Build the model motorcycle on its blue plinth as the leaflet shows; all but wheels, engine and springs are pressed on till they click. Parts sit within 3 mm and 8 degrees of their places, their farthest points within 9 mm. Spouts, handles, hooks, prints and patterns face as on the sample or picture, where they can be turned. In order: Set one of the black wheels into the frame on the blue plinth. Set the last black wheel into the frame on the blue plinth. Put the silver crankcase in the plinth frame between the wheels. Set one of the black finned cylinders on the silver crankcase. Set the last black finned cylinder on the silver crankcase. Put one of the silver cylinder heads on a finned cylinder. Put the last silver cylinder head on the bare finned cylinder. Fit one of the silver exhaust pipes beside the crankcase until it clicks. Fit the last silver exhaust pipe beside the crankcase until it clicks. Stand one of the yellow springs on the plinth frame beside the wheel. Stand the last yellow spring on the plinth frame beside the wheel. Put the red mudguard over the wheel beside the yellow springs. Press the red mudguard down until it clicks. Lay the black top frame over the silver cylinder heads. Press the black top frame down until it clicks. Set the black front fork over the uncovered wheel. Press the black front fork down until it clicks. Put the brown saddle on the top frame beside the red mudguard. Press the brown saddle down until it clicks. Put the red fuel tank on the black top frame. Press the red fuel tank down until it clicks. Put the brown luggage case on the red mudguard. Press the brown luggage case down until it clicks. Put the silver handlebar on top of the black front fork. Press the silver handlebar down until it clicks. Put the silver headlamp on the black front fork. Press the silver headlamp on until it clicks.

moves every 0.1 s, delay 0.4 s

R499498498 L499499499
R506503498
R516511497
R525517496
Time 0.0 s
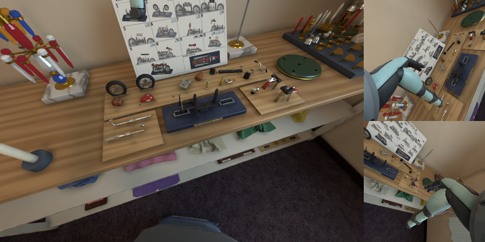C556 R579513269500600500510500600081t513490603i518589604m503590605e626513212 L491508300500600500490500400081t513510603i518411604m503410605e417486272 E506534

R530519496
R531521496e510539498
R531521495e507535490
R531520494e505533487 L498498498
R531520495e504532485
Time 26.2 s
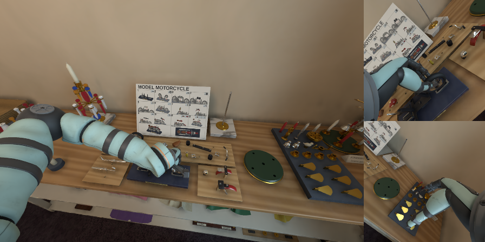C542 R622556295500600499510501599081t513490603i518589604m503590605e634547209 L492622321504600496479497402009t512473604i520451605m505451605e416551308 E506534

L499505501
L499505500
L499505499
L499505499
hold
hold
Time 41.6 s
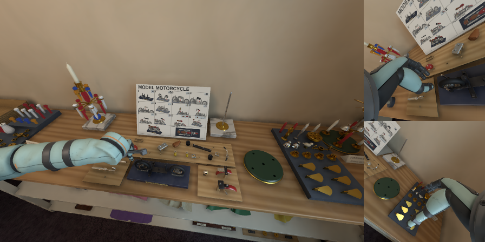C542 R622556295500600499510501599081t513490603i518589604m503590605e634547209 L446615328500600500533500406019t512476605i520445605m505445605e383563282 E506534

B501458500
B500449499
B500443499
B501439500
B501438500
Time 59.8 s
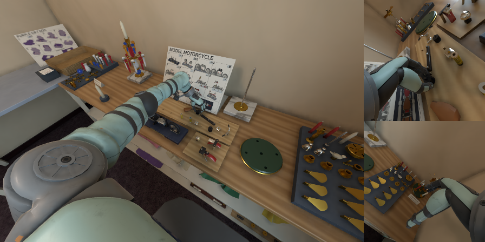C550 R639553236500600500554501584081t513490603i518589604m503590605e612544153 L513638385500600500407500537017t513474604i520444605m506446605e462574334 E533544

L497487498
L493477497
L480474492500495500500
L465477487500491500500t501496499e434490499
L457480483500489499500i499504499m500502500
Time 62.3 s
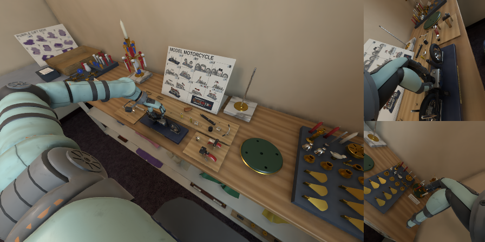C550 R639552236500600500554500584081t513490603i518589604m503590605e612544153 L460622364501600500400501491016t513474604i520445606m505447605e395548314 E533544

hold
hold
hold
Lt500498500i500502500m500501500
Lt500499500i500501500m500501500
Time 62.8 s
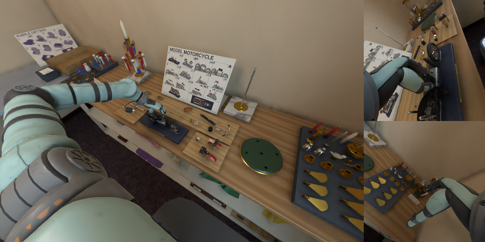C550 R639552236500600500554501584081t513490603i518589604m503590605e612544153 L460625364501600500400501496016t513474604i520445606m505447605e396551314 E533544

Lt500501500i500499500m500499500
Lt500502500i500498500m500498500
Lt500502500i500497500m500497500
Lt500503500i500497500m500496500
Lt500504500m500496500
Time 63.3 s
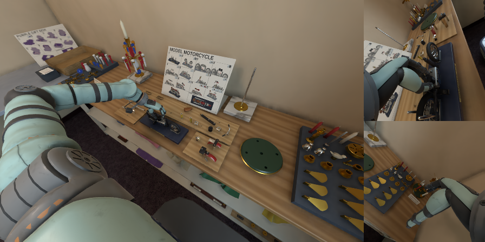C550 R639552236500600500554501584081t513490603i518589604m503590605e612544153 L460625364501600500400501496017t513475605i520444606m505446605e396551314 E533544

hold
hold
hold
hold
hold
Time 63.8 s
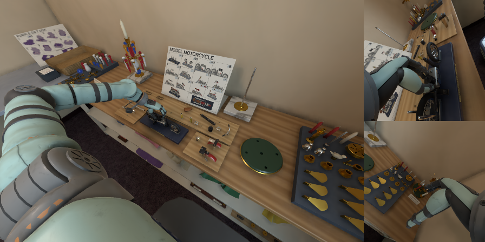C550 R639552236500600500554501584081t513490603i518589604m503590605e612544153 L460625364501600500400501496025t513479605i520441606m505442605e396551314 E533544

L500495499
L500488499
L500484499
L500483499
L499487499
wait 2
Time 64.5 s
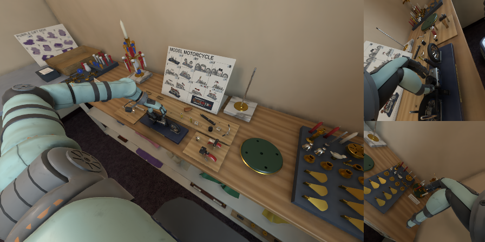C550 R639552236500600500554501584081t513490603i518589604m503590605e612544153 L460623364501600500400501496027t513481605i520440606m505441605e395549314 E533544

L500498500
hold
hold
hold
hold
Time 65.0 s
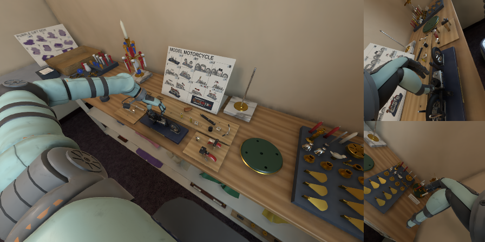C550 R639552236500600500554501584081t513490603i518589604m503590605e612544153 L460618364501600500400501496027t513481605i520440606m505441605e395546314 E533544

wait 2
L503488499t500503500i500497500m500497500
L509480498500499500500
L522486495500493500500
L535497492500487500500
L542505491500484500500
L545509491500484500500
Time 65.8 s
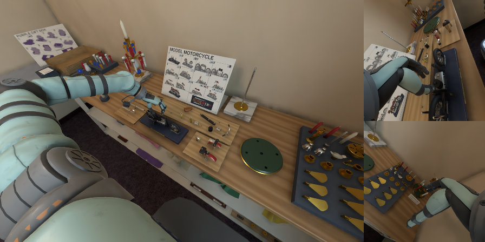C550 R639552236500600500554501584081t513490603i518589604m503590605e612544153 L462615364501600500400501496030t513482605i520439606m505439605e395545314 E533544

L546511491500485500500
L546512490500485500500
L545512490500484499500
L545511491501484499500
L545511491501484500500
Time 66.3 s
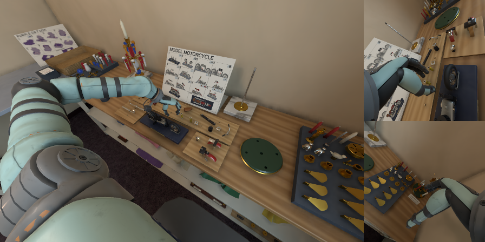C550 R639552236500600500554501584081t513490603i518589604m503590605e612544153 L483616361499600500404499471033t512483605i520438606m505438605e400548319 E533544

L545512491500484500500
L545512492500484500500
L543512492501485500500
L535512492501488500500
L524510494500491500500
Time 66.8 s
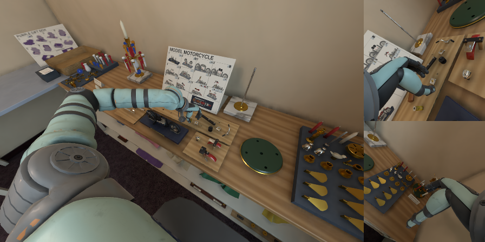C550 R639552236500600500554501584081t513490603i518589604m503590605e612544153 L508624356500600500417500444033t512483605i520437606m505438605e415564328 E533544

L511505497500495500500
L502501499
hold
hold
hold
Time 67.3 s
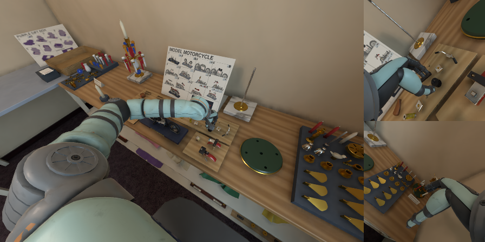C550 R639552236500600500554501584081t513490603i518589604m503590605e612544153 L527630352500600500431500427033t512483605i520437606m505438605e436578331 E533544

hold
hold
L498499500
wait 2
L499499500
hold
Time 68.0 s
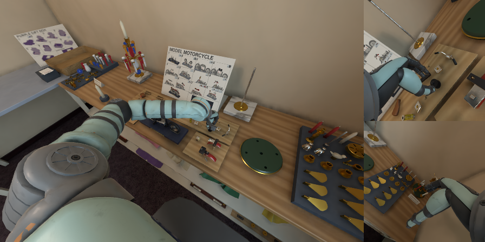C550 R639552236499600500554501584081t513490603i518589604m503590605e612544153 L528630352500600500432500427033t512483605i520437606m505438605e437579331 E533544

L499504500500501500500
L499512499500502500500
L499516499500503500500
L499514500
L499509499
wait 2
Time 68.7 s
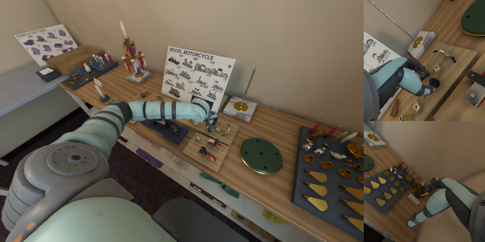C550 R639552236500600500554501584081t513490603i518589604m503590605e612544153 L527633353500600500431500428033t512483605i520437606m505438605e437580331 E533544

hold
hold
Lt500496500i500505500m500503500
Lt500494500i500507500m500505500
Lt500494500i500507500m500505500
Lt500495500i500507500m500505500
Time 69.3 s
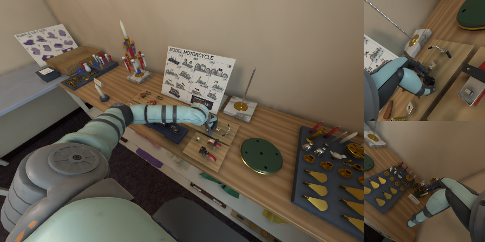C550 R639552236500600500554501584081t513490603i518589604m503590605e612544153 L527638352500600500429500429033t512483605i520437606m505438605e437583329 E533544

Lt500496500i500507500m500505500
Lt500501500i500503499m500505500
Lm500505500
Lt500495499i499504499m500501499
Lt501492498i499505499
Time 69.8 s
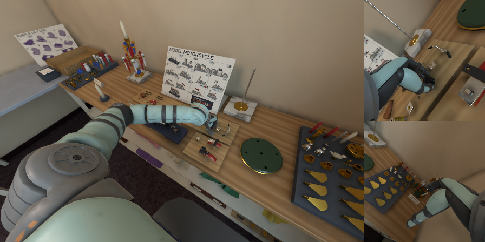C550 R639552236500600500554501584081t513490603i518589604m503590605e612544153 L527638352500600500429500429021t513477605i520445606m505443605e437583329 E533544

Lt500493498
Lt500495499i500503499
Lm500502499
hold
L498497500
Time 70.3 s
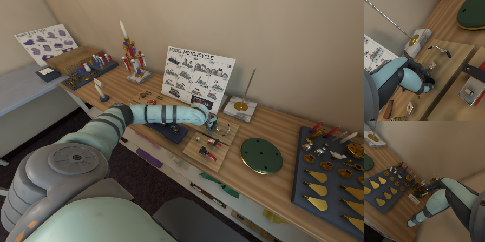C550 R639552236500600500554501584081t513490603i518589604m503590605e612544153 L527638352500600500429500429016t513476604i520449606m505446605e437583329 E533544

L496486500
L491475501
L476474503500502499500
L460477505500505499500t501494499i499503499
L452479506500506500500
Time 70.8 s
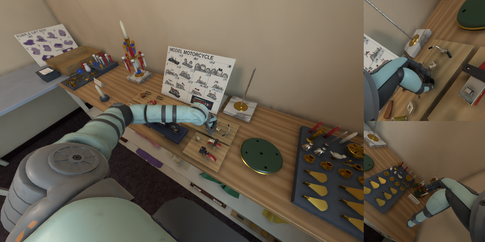C550 R639552236499600500554501584081t513490603i518589604m503590605e612544153 L527637352499600500429500429016t512477604i521450605m505446605e437582329 E533544

L449481506499505500500t502494499i499504499
L448481506499505500500
L448481506500506501500
L448481506500506501500
L449482506499506500500
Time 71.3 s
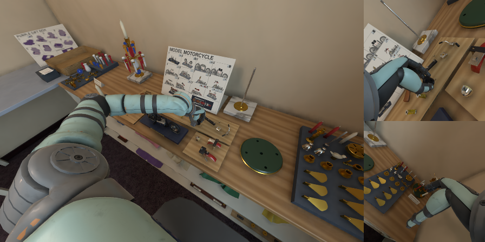C550 R639552236499600500554501584081t513490603i518589604m503590605e612544153 L509625355500600500425500434016t512476605i520450605m505446605e421571329 E533544

L448482506499505500500
L450484506500505500500
L462498505500504500500
L475514504500502500500
L487523502
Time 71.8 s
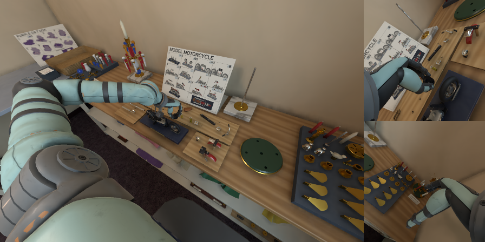C550 R639552236500600500554501584081t513490603i518589604m503590605e612544153 L481615358500600500418500443016t513476605i520449606m505446605e400548319 E533544

L496524500
L500514499
hold
Lt500494499
L499498499
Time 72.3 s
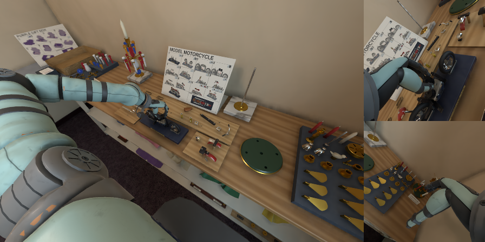C550 R639552236500600500554501584081t513490603i518589604m503590605e612543153 L467620360500600500415500447016t513476605i520450606m505446605e395538312 E533544

L499498499500501500500
Lt500495499m500501500
L500499499
hold
L500501499500499500500
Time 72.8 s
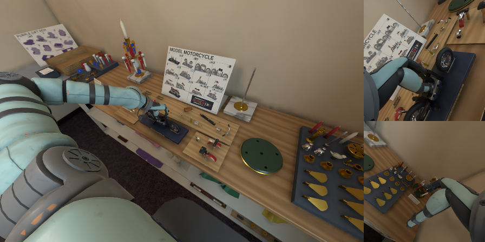C550 R639552236500600500554501584081t513490603i518589604m503590605e612544153 L466623360500600500415500447016t513476605i520449606m505446605e395541313 E533544

L500504500500498500500
L500505500
L500504499
hold
hold
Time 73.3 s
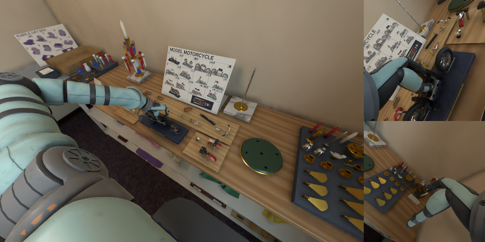C550 R639552236500600500554501584081t513490603i518589604m503590605e612544153 L467623360500600499416500446016t512476605i520450606m505446605e395541313 E533544

L499499499
hold
hold
hold
L500499499
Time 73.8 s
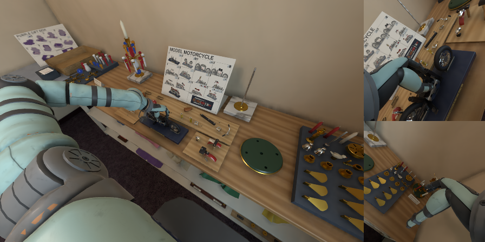C550 R639552236500600500554501584081t513490603i518589604m503590605e612544153 L467625360500600499416500446016t512476605i520450606m505446605e395543314 E533544

hold
L500498498
hold
hold
Lt501497499i500503499m500501500
